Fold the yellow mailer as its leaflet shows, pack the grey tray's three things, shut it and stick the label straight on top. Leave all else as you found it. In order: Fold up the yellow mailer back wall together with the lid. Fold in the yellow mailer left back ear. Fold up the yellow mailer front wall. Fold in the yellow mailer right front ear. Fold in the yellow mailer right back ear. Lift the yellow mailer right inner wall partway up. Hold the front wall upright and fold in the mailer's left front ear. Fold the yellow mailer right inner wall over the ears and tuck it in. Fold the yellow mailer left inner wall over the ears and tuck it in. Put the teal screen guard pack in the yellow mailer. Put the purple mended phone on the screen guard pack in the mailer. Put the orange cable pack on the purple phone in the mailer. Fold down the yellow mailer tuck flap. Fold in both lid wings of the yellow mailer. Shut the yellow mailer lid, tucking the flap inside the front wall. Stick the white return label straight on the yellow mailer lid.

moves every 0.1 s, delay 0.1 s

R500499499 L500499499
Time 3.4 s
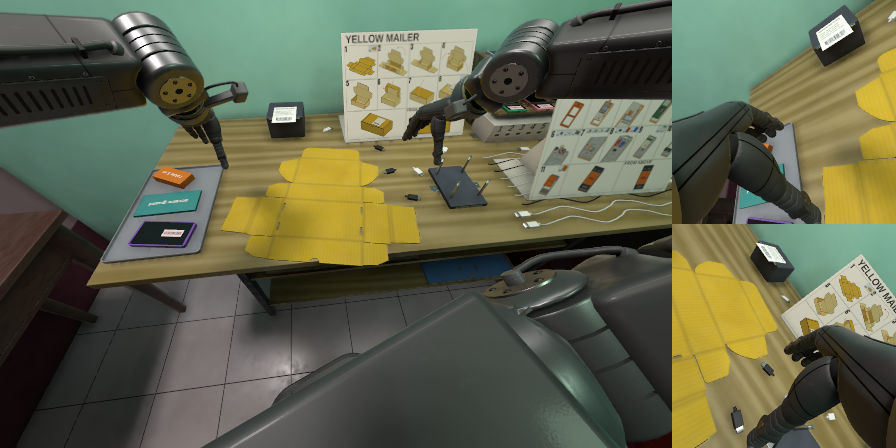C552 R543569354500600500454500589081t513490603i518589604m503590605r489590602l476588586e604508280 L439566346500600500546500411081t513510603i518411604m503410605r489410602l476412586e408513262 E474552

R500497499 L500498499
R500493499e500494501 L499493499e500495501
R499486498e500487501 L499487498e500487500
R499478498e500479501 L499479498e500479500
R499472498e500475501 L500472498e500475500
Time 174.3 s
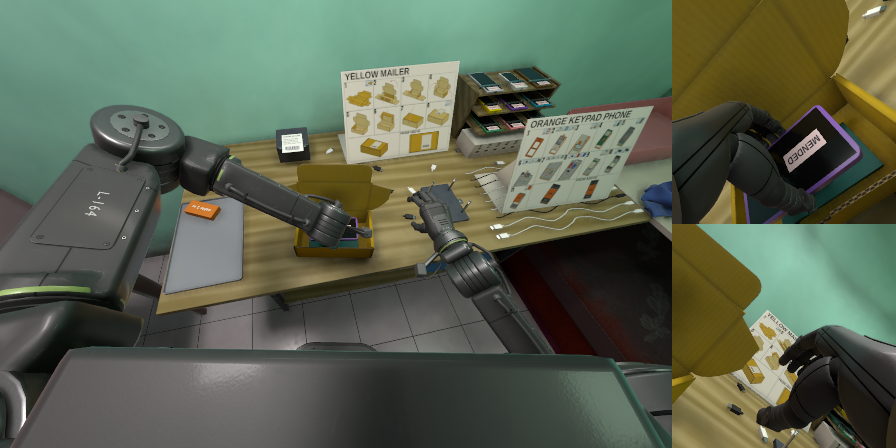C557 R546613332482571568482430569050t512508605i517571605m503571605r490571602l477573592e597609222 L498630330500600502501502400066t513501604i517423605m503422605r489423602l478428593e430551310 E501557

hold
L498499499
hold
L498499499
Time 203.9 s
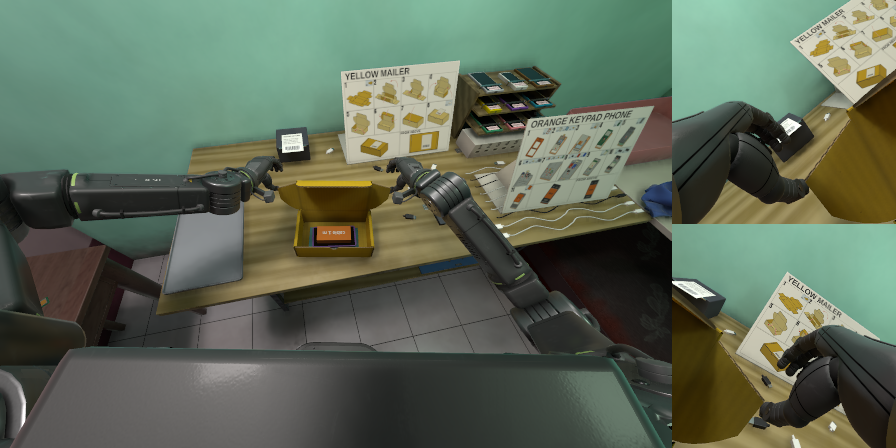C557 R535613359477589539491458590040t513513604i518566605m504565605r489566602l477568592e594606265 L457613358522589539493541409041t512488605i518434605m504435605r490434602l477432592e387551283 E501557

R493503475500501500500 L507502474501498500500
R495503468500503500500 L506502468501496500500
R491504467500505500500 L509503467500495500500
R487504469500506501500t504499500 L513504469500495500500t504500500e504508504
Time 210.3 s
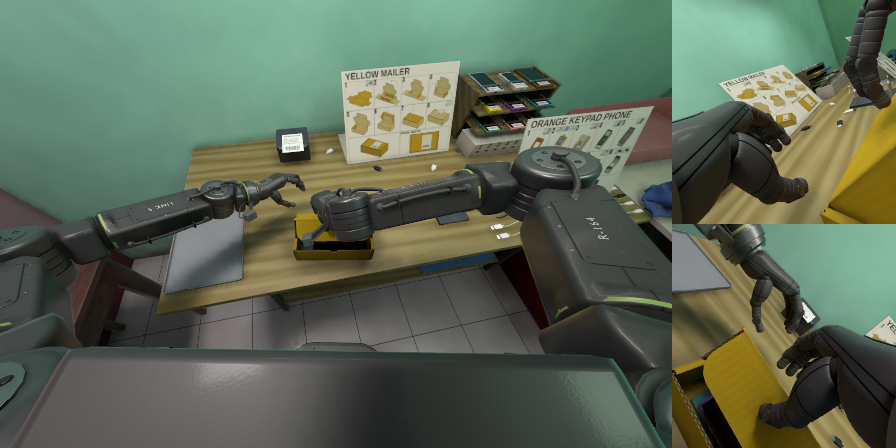C557 R489614327494599513457486589041t513512604i518565605m504565605r489566602l477568592e577562307 L471622351558581513447549431039t513487604i518435605m504434605r490434602l477432592e387573276 E501557

Rt499504500 L526505502505536518500
Rt499504500 L527506500504536518500
L527506500504536517500
L529511499504533516500
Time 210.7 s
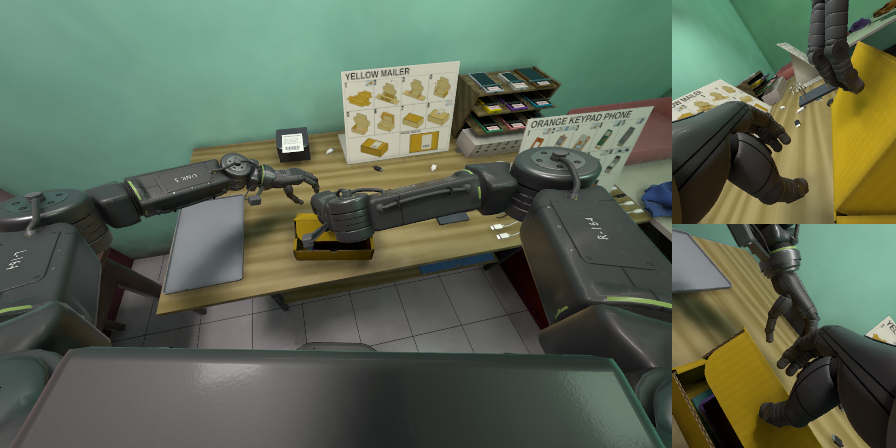C557 R489614326494599513457486589040t513513605i518565605m504565605r489566602l477568592e577562307 L480624352539592495413536466040t513487604i518435605m504434605r490434602l477432592e400568293 E501557

L530518497504528514500
Rt499504500 L530527495503520510500
L527531494
L521531493
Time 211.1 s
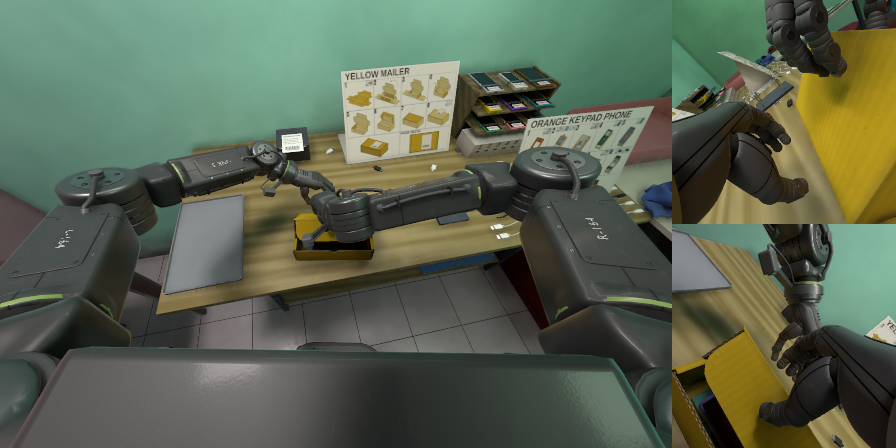C557 R489614326494599513457486589040t513513605i518565605m504565605r489566602l477568592e576562307 L487631351526596489404525491040t513487604i518435605m504434605r490434602l477432592e411568300 E501557

L514526492
L508518492
hold
hold
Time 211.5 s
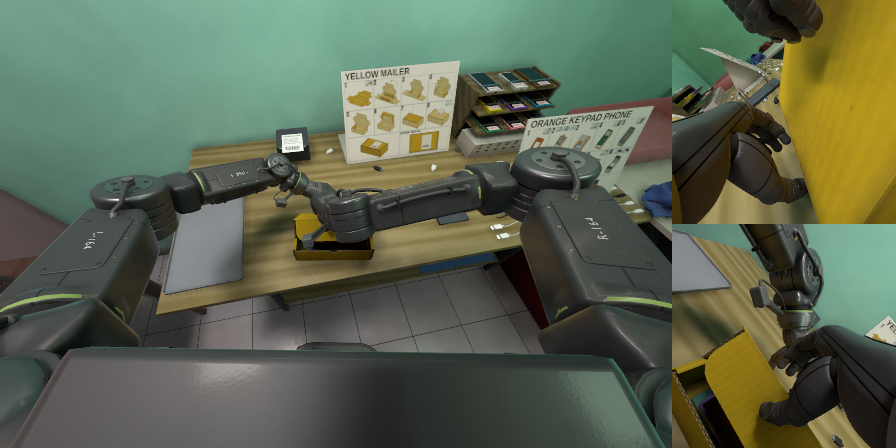C557 R489614326494599513457486589039t513513605i518565605m504565605r489566602l477568592e576562307 L492639349525596489403524493040t513487604i518435605m504434605r490434602l477432592e417573301 E501557

hold
R501502500501500501500t499503499
R501509498506500503500 L500500499
R501516496510500504500 L500500498
R501518496509500504500
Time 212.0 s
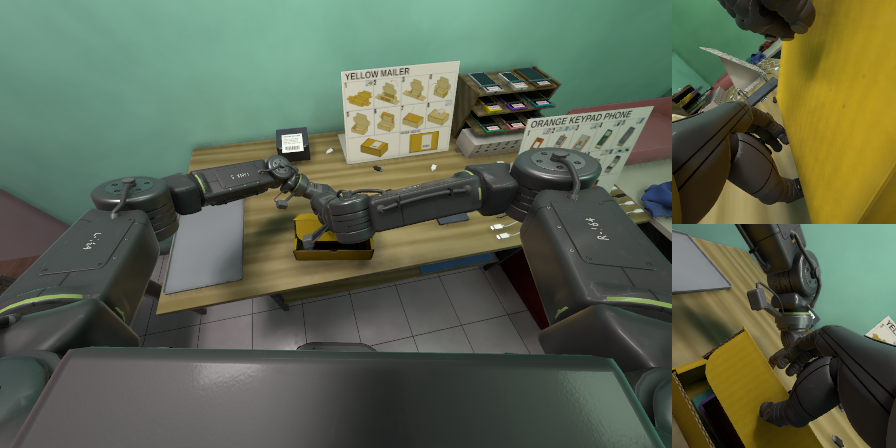C557 R489616326492598516457483589039t513514604i518565605m504565605r489566602l477568592e577565306 L492640349525596489403524493040t513487604i518435605m504434605r490434602l477432592e417574301 E501557

R501516498507500503500
R501514497507500503500
R501515494509500504500
R501516492509500504500t499503501 Li500500501
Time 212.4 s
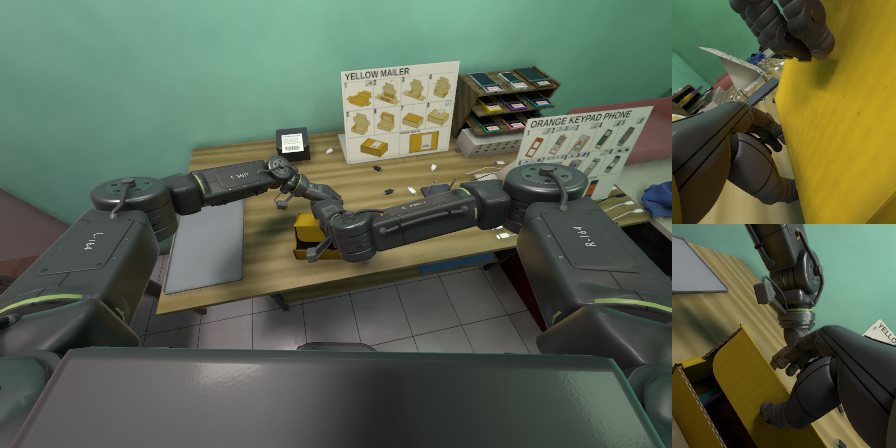C557 R489620325489596524458473587040t513513604i518565605m504565605r489566602l477568592e578570305 L492640349525596489403524493040t513487604i518434605m504434605r490434602l477432592e417574301 E501557

R501516491508500504500
R500515492503500502500t498504501
R500513493499500499500e497506499
R500509496497500498500
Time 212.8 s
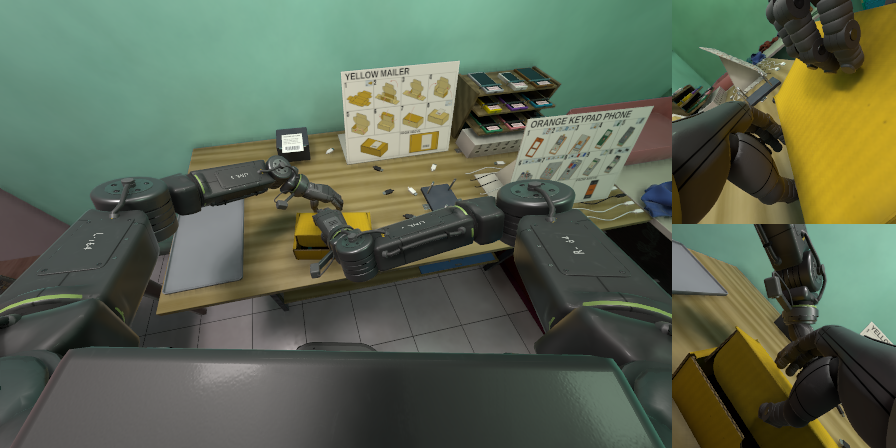C557 R489624323485594531459466585041t513512605i518565605m504565605r489566602l477568592e578575303 L492640349525596489403524493040t513487604i517434606m504434605r490434602l477432592e417574301 E501557

R500505498
hold
hold
Rt499504499 Li501500499
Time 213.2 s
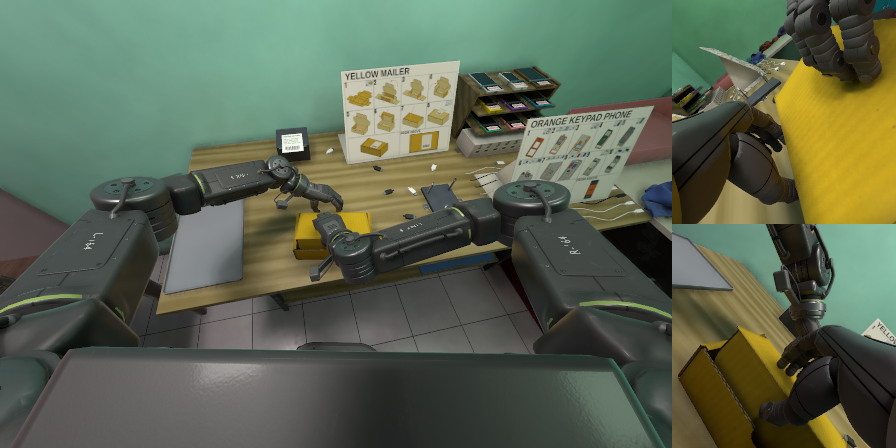C557 R489627321487595528459469586040t513513605i518565605m504565605r489566602l477568592e577575303 L492640349525596489403524493040t513487604i517434606m504434605r490434602l477432592e417574301 E501557

hold
R500502500498499500500
R501505499495496498500
R501508498491493496500
R502510499488490493500
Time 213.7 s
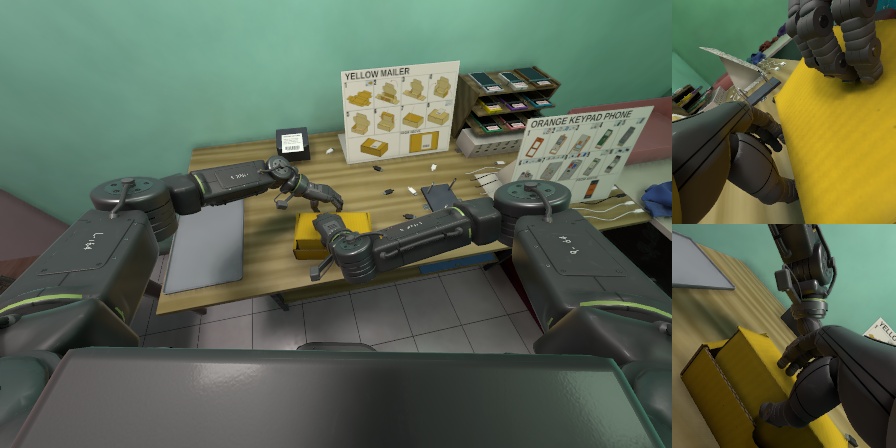C557 R489627321487596526457471586041t513512604i518566605m504565605r489566602l477568592e578575303 L492640349525596489403524493040t513487604i518434605m504434605r490434602l477432592e417574301 E501557

R502510500485488491500t498505499i500499500
R502509501484486490500e498473509
R502507502485485490500t497505499 Li500500501
R502506503487484490500i500497500
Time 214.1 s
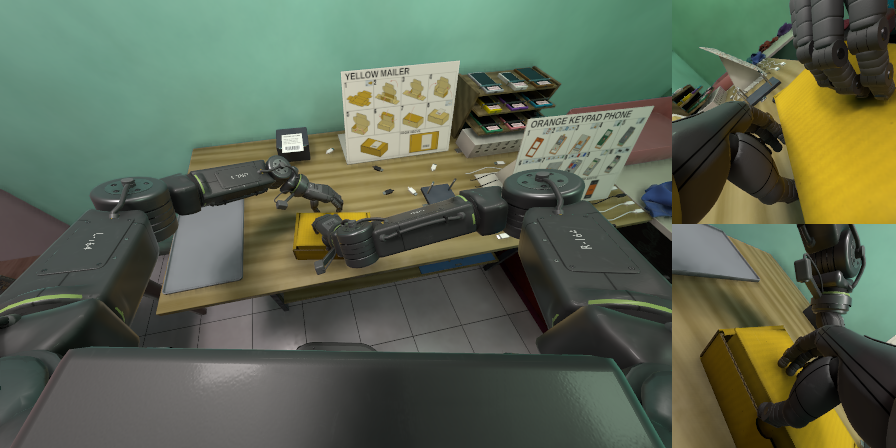C557 R490630321493599511445487583042t514512604i517567605m503566605r489566602l477568592e578569305 L492640349525596489403524493040t513487604i518434605m504434605r490434602l477432592e417574301 E501557

R502506503490485492500t495506499
R501506502494487495500
R501506501t498502500i500496500
Rt501498501
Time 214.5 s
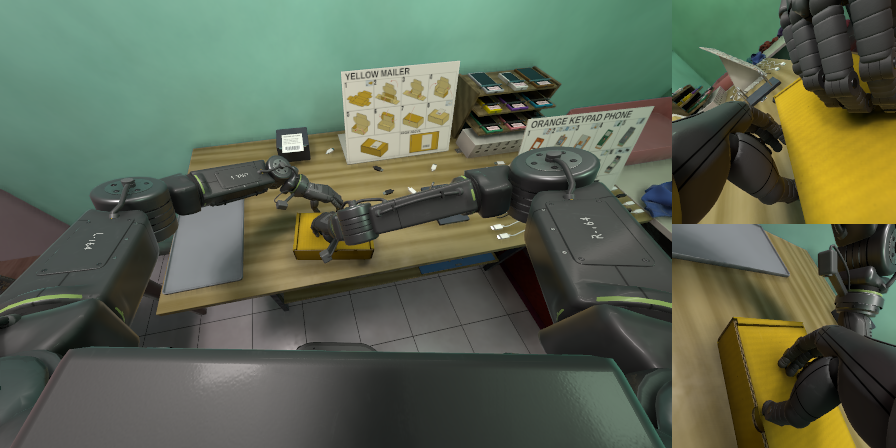C557 R490632321502600499431502573037t511516604i517567605m504565605r489566602l477568592e577562307 L492640348525596489403524493040t513487604i518434606m504434605r490434602l477432592e417574301 E501557

Rt502496501i501497500m499502500 L500499499
Rm499503500
hold
Rt501499500 Li501501499
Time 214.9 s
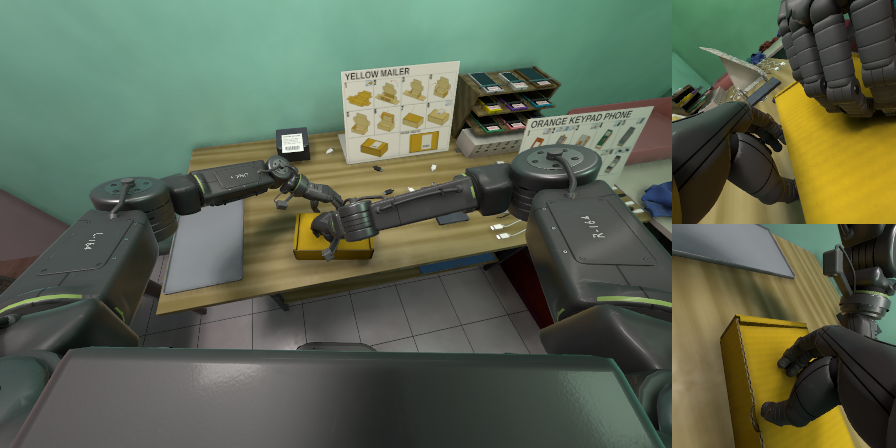C557 R490633322502600498429503570039t512514605i518566605m503565605r489566602l477568592e577561307 L492640348525596489403524493040t513487604i518434606m504434605r490434602l477432592e417574301 E501557

R501502498499499499500i500497500m500502501
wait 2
Ri500496500
Rm501502501
hold
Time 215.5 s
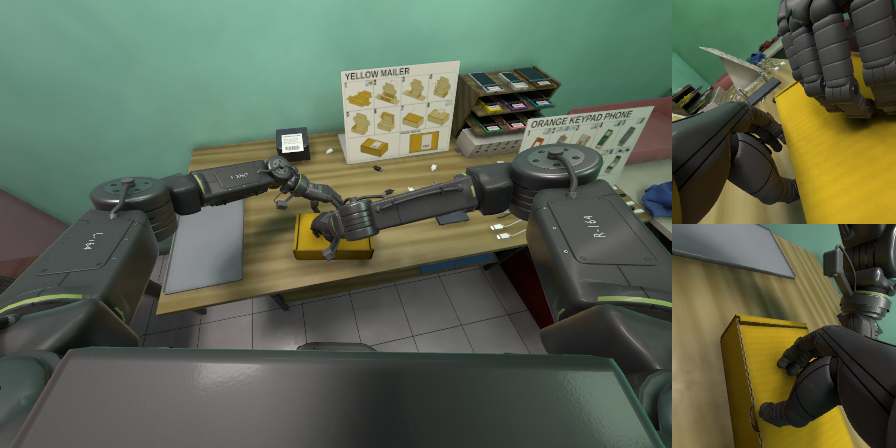C557 R490632321502600498429503570040t513513605i518565605m503566605r489566602l477568592e577561307 L492640348525596489403524493040t513487604i518435605m504434605r490434602l477432592e417574301 E501557

Re500502501 L500498499i500500501e499503501
Rm501501501e501504501 Le497505501
Re502506501 Le495508502
Ri500498500e502508501 Li499501500e494509502
Re502508501 Le494510502
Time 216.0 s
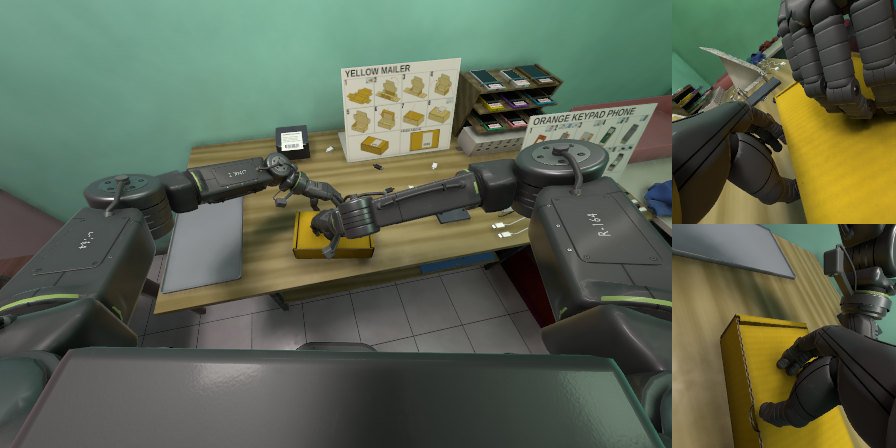C557 R490629322502600498429503570040t513513605i518565605m504566605r489566602l477568592e578559307 L492636348525596489403524493040t513487604i518434606m504434605r490434602l477432592e415572301 E501557

Re502508501 L500499499e495510502
Ri499499500e501507501 L500500499e496510501
Re501507500 Li500499500e497509501
hold
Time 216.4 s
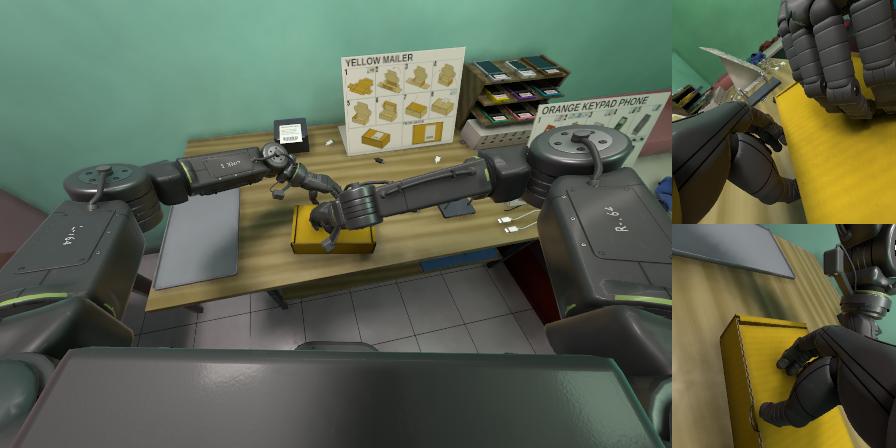C557 R490622322502600498429503570040t513513605i518565605m504566605r489566602l477568592e578554307 L492629348525596489403524493040t513487604i517435606m504434605r490434602l477432592e413567302 E501557

hold
hold
hold
R507489496i499500500m500501502 L494488505t500497501i501504500m500504500r500503500l500503500
